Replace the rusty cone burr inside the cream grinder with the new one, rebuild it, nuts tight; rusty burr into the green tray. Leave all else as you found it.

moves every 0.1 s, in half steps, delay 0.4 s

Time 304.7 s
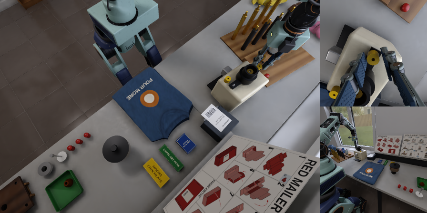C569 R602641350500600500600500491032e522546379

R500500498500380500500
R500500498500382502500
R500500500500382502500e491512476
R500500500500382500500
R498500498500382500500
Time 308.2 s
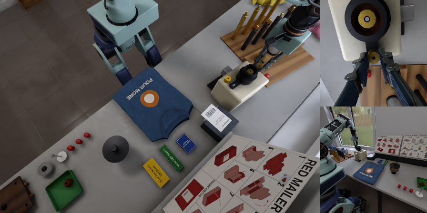C569 R601641350499600500441499581022e518551368

R503498505498618498500
R503498505498618498500
R503498505498618498500
R503498505498618498500e505492517
R503498505500618498500
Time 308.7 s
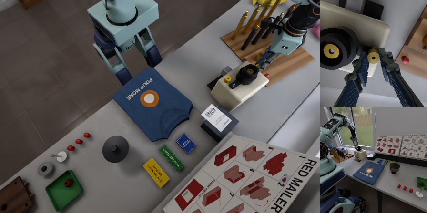C569 R601641350499600501547500588022e520549373

R503498505500622498500
R505498505500618498500
R505498507500616498500
R503500507500618498500
R503500507500612498510
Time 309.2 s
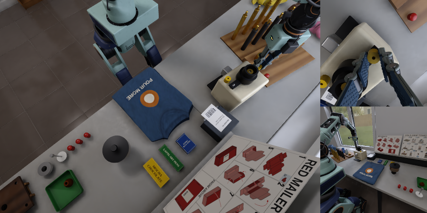C569 R601641350500600500600500496022e522547378

R503498507500568498500
R503498507500524498500
R500500500
R500502498500492500500
R500502498500450500500
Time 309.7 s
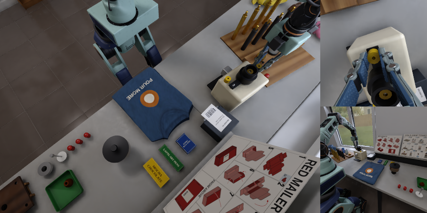C569 R602641350500600500547500412025e524546384

R498500500498406500500
R498500498498388500500
R500500500500380502500
R500500498500380502500e490508472
R500500500500380500500
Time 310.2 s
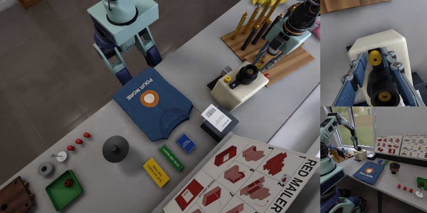C569 R602641350501600501564500423032e524546384

R498500498500380500500
R500500500500380502500
R500500500500380502500
R500500500500380500500
R498500498500384500500
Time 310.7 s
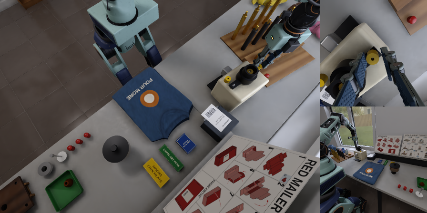C569 R602641350500600500597500523032e521547378

R500500498500382502500
R500500498500380502500
R500502500500380502500e491512476
R498500500500382500500
R500500500500384500500
